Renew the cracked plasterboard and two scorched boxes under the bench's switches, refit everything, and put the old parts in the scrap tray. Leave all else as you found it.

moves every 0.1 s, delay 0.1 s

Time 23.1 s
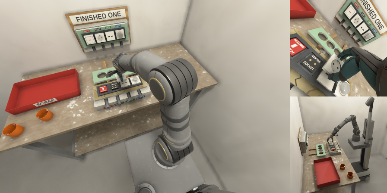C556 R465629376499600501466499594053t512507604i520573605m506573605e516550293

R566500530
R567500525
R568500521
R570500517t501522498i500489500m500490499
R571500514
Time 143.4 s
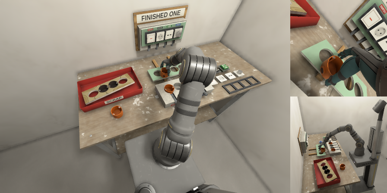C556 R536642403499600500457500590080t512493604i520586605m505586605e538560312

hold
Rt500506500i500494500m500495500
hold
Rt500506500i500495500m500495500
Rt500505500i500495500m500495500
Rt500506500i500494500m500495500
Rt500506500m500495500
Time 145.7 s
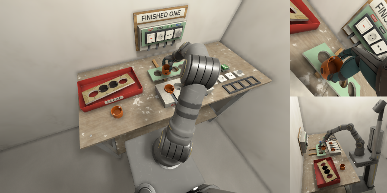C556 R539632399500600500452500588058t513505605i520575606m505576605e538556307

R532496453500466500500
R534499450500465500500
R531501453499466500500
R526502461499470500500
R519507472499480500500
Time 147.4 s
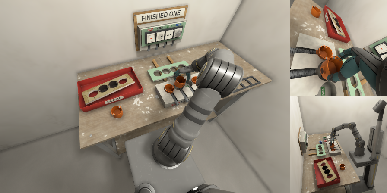C556 R557634372499600498406500535058t513505605i520575606m505576605e549557303

R499514500499493501500
R499514500500495500500
R500514500500496500500
R500511501500499500500
R500508500500505500500
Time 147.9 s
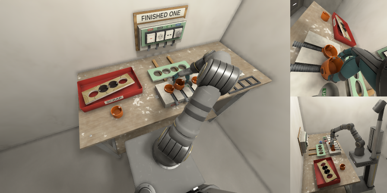C556 R556639371498600496403499523058t511505605i520575606m505576605e551561307

R500505500500510500500t502517499
R500504500
R500506500500503500500
R500509500500498500500
R500512500500497500500
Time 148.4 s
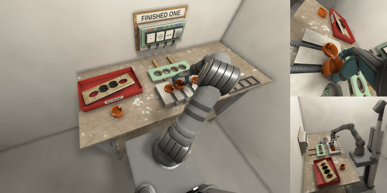C556 R557642372499600497405500530058t510505604i520575606m505576605e551561306

R500513499500497500500
R500512499
R501509499t503515499i499490500m501490500
hold
hold
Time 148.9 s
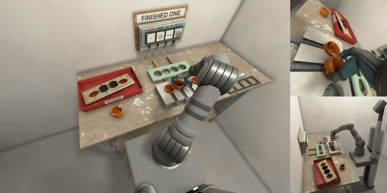C556 R556644372499600497404500527058t512506604i520576605m505578605e552562307

hold
R501503499
R501500499
R501496499
R501492499
R501488499
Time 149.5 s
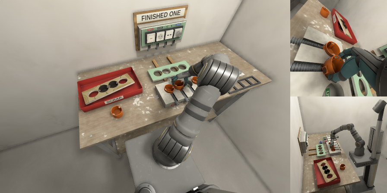C556 R556644372499600497404500526058t512506604i520576605m505577605e552562307

R501484500
R501481500
R501479500
R500480500
R500483500
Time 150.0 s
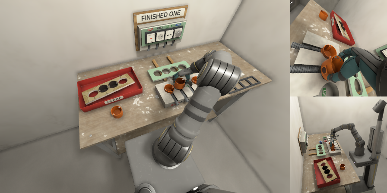C556 R557637371499600497404500526058t513505604i520575605m505577606e551560305

hold
R500495500
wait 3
Rt499517499
hold
hold
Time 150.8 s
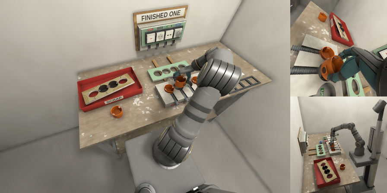C556 R557634371499600497404500526058t513505604i520575605m505576606e550559304

R490499515500507500500
R480499531500514500500
R469499548500522499500
R464500555500526498500
R462501557500529498500
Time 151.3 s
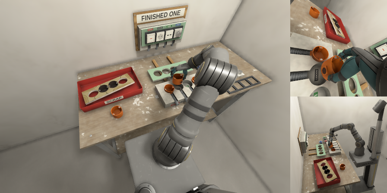C556 R553633377498600496406500535058t512505604i520575605m505576606e548560307

R463503555500529498500
R469509548500524499500
R476516537500516499500
R485522523
R492522511501503500500
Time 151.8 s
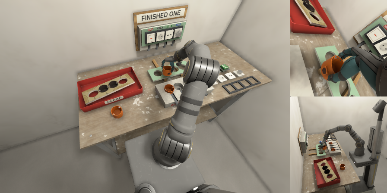C556 R538636400500600495427503568058t512505604i520575605m505576606e542564315

R498516504
Rt502517499
hold
R500500500
hold
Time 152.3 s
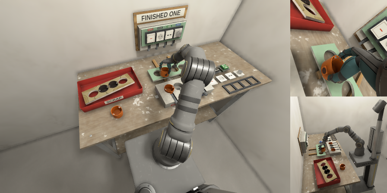C556 R536642403500600496429502570058t513505604i520575605m505576606e542566317

Rt500513499i500493500m500493499
Rt500504500i500498500m500498500
Rt500499500i500501500m500501500
Rt500499500i500502500m500502500
Rt500499500i500502500m500502500
Rt500498500i499502500m500502500
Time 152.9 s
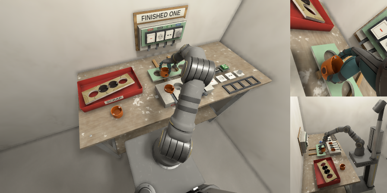C556 R536642403500600496429502570062t513503604i520576605m505578606e542566317

Rt500494500i499505500m500505500
Rt500491500i500508500m500508500
Rm500505500
hold
hold
hold
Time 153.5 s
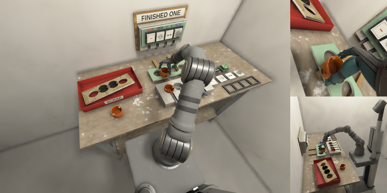C556 R536642403500600496429502570080t513493604i520586605m505585606e542566317

R500500500500502500500
R500499500501509500500
R500498500501518499500
R500498499502526499500
R500497499502529499500
R500498499503526500500
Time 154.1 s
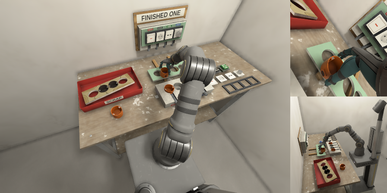C556 R536642403500600498445502584080t513493604i520586605m505585606e540563315

R500498500502520500500
R500500500501512500500
R500501501
hold
hold
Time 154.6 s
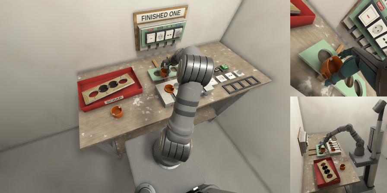C556 R536641403499600500465500594080t513493604i520586605m505585606e536559311

hold
R500500500t500504500i500497500m500498500
Rt500506500i500495500m500496500
Ri500495500
Rt500505500i500496500m500496500
Rt500505500i500496500m500496500
Rt500505500i500496500m500496500
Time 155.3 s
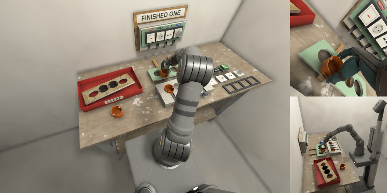C556 R536642403500600500465500594068t513499604i520580605m505581606e536559311

Rt500505500i500496500m500496500
Rt500505500i500496500m500495500
Rt499500500i500501500
Rt500506500i500498500m500498499
Rt501513500i500494500m500496499
Rt501519499i499491500m500493499
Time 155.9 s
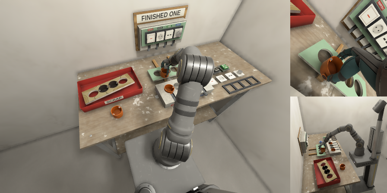C556 R536642403500600500465500594060t513503604i520576605m505577605e536559311

hold
Rt501518498i499491500m500491499
hold
Rt501518499
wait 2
R501485499
R503471497
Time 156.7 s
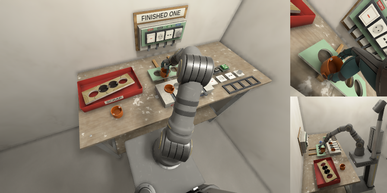C556 R536642403500600500465500594058t513505605i520575605m505576605e536559311

R509463487500496500500
R516467475500491500500
R525479463500483500500
R530488456500477500500
R533496451500474500500
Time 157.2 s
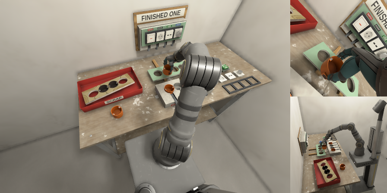C556 R540630397500600500458500591058t513505605i520575605m505576605e537554304

R534499449500473500500
R532501453500475500500
R527502460499477500500
R520507472499485500500
R512512482499492500500
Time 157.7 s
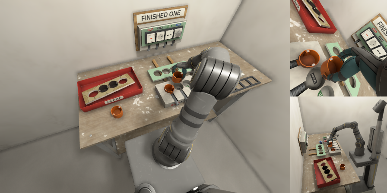C556 R552629378500600501430499572058t513505605i520575605m505576605e542552297

R506511491
hold
hold
hold
hold
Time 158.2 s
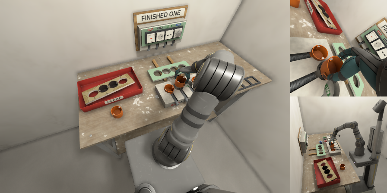C556 R557632372500600500423500564058t513505605i520575605m505576605e543552296

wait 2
R498504500502511499500
R497508499504521498500
R497512499504520499500
R499513499503510499500t500518499m500491500
R500514500501500500500
R500514501500496500500
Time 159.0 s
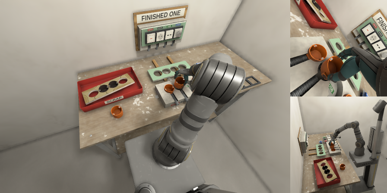C556 R556636372501600504437498578058t513505605i520575605m505576605e541550293

R500513500
R500512500500499500500
R500511501500505500500
R500510502499510499500
R500510503
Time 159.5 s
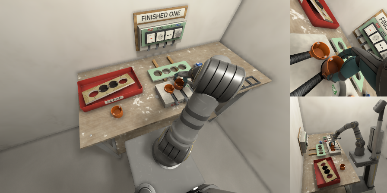C555 R556640372501600505435497576058t513504605i520575605m505576605e542551295

R500511503499503500500
R500513503500498500500
R501515503500496500500
R501515503
R501515503
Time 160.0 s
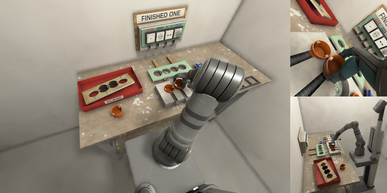C555 R556642372502600505439497579059t514502604i520574605m505575605e542551296

hold
hold
hold
R501510502
R501506502
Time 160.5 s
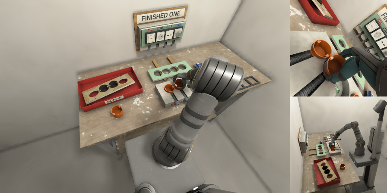C555 R556643373503600504438499579060t515502604i520574605m505575605e543552297

R501502502
R501497502
R501493502
R501488502
R500484502
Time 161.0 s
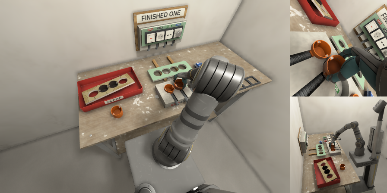C556 R556642372502600504438499579059t514503604i520574605m505575605e542551295

R500483501t501519499i499491500m500491499
R500485501
R500488501
R500492501
hold
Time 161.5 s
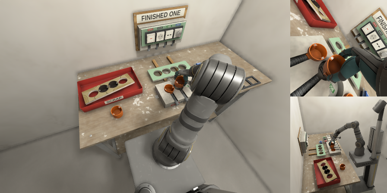C556 R556636372502600504438498579059t513504605i520575605m505576606e540550293

hold
hold
hold
R490500515497501501500
R480500530493502502500
R469500548490504504500
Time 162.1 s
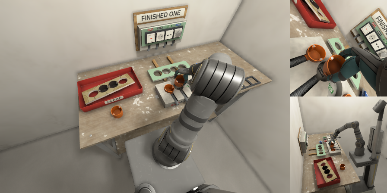C556 R555635374501600503439499579059t513504605i520575605m505576606e540550293

R465501556488505505500t502519499
R463502560486506506500e496529552
R463506559485506506500
R468515550489505504500
R476524537
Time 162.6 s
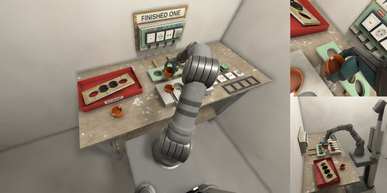C556 R540636396493598483444510582059t515504605i520575605m505576606e540560311

R486527521
R494525509
R498517503
hold
hold
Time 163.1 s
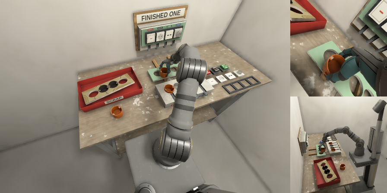C556 R535645404492598481445512583059t515504605i520575605m505576605e539569321

hold
R500500501
hold
hold
R500500500
R500500500500500500500t499519499
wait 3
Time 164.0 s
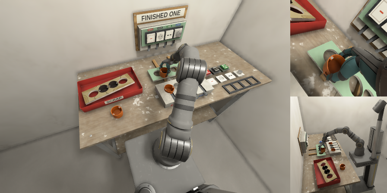C556 R535645404492598480446512583059t515504605i520575605m505576605e539569321

hold
Rt499510500i500495500m500495499
Rt501500500i500499500m500499500
Rt500499500i500501500m500501500
Rt500499500i500502500m500502500
Rt500499500i500502500m500503500
Rt500498500i500503500m500503500
Rt499491500i500508500m500508500
Rt498490499i500508500
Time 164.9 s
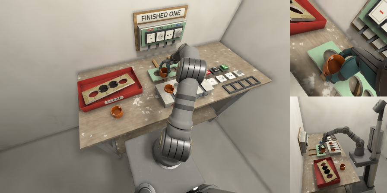C556 R535645404492598481445512583064t515501604i520577605m505579605e539569321

Rt497492499
Rt498499500m501501500
hold
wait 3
R500499500502496500500
R501497498506488499500
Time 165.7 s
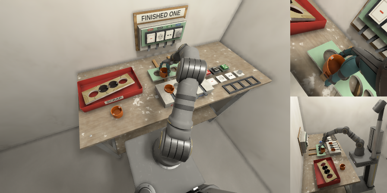C556 R535645404492598481445512583081t513492604i520586605m506585605e539569321

R501495497511480498500
R501493497514475497500
R501492497513475498500
R501493498511479498500
R501495499507486499500
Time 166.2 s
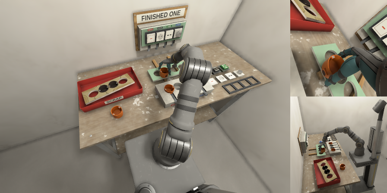C556 R535643403498600492429504570081t513492604i520586605m506585605e542568319

R500499500504493499500
hold
hold
hold
hold
Rt500506500i500495500m500496500
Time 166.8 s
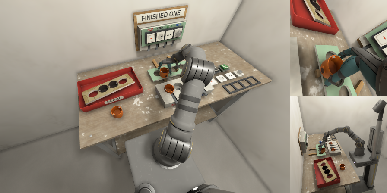C556 R536642403500600500418500558081t513492604i520586605m506585605e543568319

hold
Rt500505500i500495500m500496500
Rt500504500i500495500m500495500
Rt500505500i500495500
Rt500505500i500495500m500495500
Rt500505500i500495500m500495500
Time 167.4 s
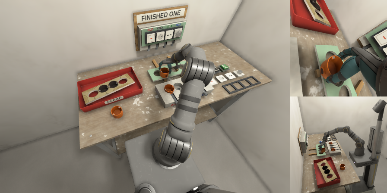C556 R536642403500600500418500558065t513501605i520577605m506579605e543568319

Rt499500500i499500500m500495500
Rt500503500i500499500m500499500
Rt501510500i500496500m500497499
Rt501517500i500492500m500494499
Rt501518499i499491500m500492499
Rt501519499i499490500m500491499
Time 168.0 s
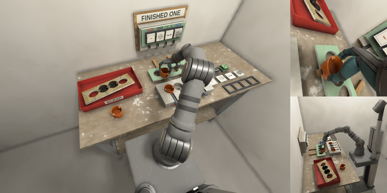C556 R536642403500600500418500558058t513504604i520575605m506576605e543568319

Rt501518499
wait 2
R501483498
R504468494
R514460479500499500500
R525468463
R535481449
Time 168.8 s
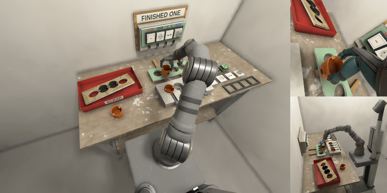C556 R538633399500600500418500557058t513504605i520575605m506575605e543565316

R538491443500499500500
R538498443
R535501447
R527507459499499500500
R517512473
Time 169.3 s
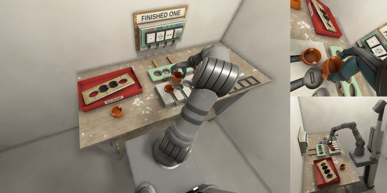C556 R552630379500600501418500557058t513504605i520575605m506575605e544555301

R508511487
R503507496
hold
hold
hold
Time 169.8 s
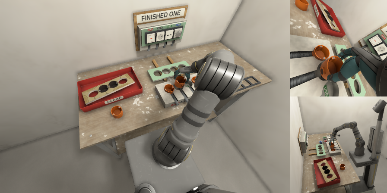C556 R557633372500600500417500556058t513504605i520574605m506575605e545554298

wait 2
R500500500
R500502499499499501500
R500504499
R500506500
R500507500
R500508500
R500507500
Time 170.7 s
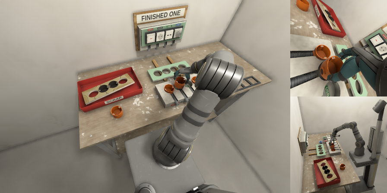C556 R557635372499600499417500555058t513504605i520574605m506575605e546554299

R500506500
R500505501
R500504501500499500500
R500504501
R500504500500498500500
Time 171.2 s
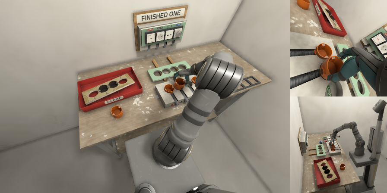C556 R557637372499600499417500555058t513504605i520574605m506575605e546555300

R500505500500497500500
R500506500500496500500
R500506501
R500505500500498500500
R500504500
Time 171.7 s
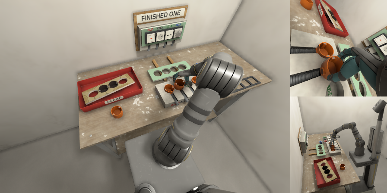C556 R557640372499600499414500552058t513504605i520574605m506575605e547556301

R500504500
R500503500500501500500
R500502500500504500500
R500501500500507500500
R500501500500509500500
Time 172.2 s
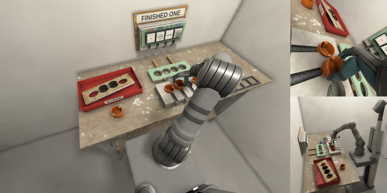C556 R557641372499600499415500552058t513504605i520574605m506575605e548556302

R499502500500507500500
R500504501500503500500
R500505501500498500500
R500506501500496500500
R500506501500496500500
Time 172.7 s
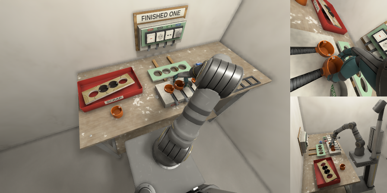C556 R557642372499600499419500558058t513504605i520574605m506575605e547556301

R499507500
R500507500
R500506500
R500505500
hold
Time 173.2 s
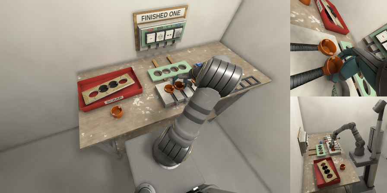C556 R557645372499600499417500555058t513504605i520574605m506575605e549557302

hold
hold
hold
Rt500509500i499495500m500496500
Rt500501500i500499500m500499500
Rt500499500i500501500m500501500
